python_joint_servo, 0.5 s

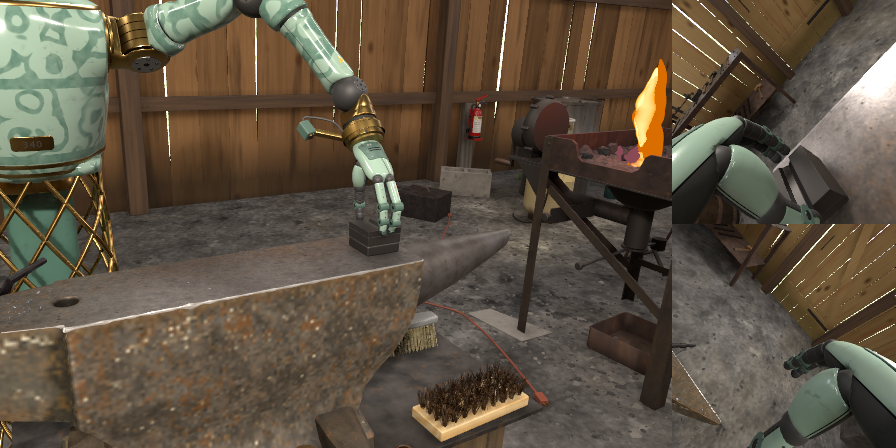R joints 143 69 49 111 86 64 -140, 425 -276 1017, 0 0 -100, 100 0 0, 81, tips 13 -10 103, 18 89 104, 3 90 105. L joints 123 36 -24 75 -107 30 75, 450 425 867, 4 0 -100, -100 1 -4, 60, tips 12 -2 105, 17 -74 106, 3 -74 106. Torso joints 666. Camera 1112 -12 1113, -83 47 -31, 48 87 3
right.servo_j([2.503, 1.211, 0.858, 1.934, 1.503, 1.119, -2.438])
right.gripper.move(0.081)
right.move_thumb(0.013, -0.010, 0.103)
right.move_index(0.018, 0.089, 0.104)
right.move_middle(0.003, 0.090, 0.105)
left.servo_j([2.152, 0.632, -0.421, 1.312, -1.870, 0.517, 1.312])
left.gripper.move(0.060)
left.move_thumb(0.012, -0.002, 0.105)
left.move_index(0.017, -0.074, 0.106)
left.move_middle(0.003, -0.074, 0.106)
torso.move(0.666)

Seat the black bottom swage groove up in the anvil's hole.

right.servo_j([2.503, 1.211, 0.859, 1.933, 1.504, 1.119, -2.439])
left.servo_j([2.539, 0.458, -0.650, 1.620, -1.977, 0.563, 1.413])
left.gripper.move(0.081)
left.move_thumb(0.012, 0.011, 0.103)
left.move_index(0.017, -0.090, 0.104)
left.move_middle(0.003, -0.090, 0.106)
